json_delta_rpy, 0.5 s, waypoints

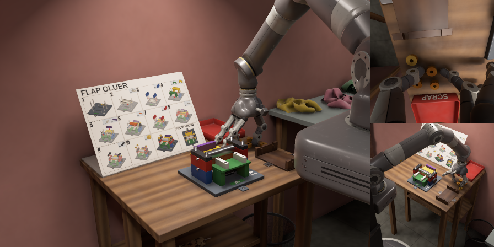R 648 -274 23, 0 0 -100, 24 97 0, 37, tips 0 -32 176, 30 123 158, 0 29 178, -30 123 158. Base. Camera -238 735 547, 74 -60 -32, -64 -77 -4

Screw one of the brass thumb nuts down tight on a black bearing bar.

{"arm": {"position": {"x": 0.0, "y": -0.2, "z": 0.3}, "rotation": {"roll": 0.0, "pitch": -0.1, "yaw": 0.0}, "grip": 0.18, "thumb": {"thumb_x": 0.0, "thumb_y": 5.0, "thumb_z": 0.0}, "index": {"index_x": 0.0, "index_y": 1.3, "index_z": -0.5}, "middle": {"middle_x": 0.0, "middle_y": -4.9, "middle_z": 0.0}, "ring": {"ring_x": 0.0, "ring_y": 1.7, "ring_z": -1.7}}}
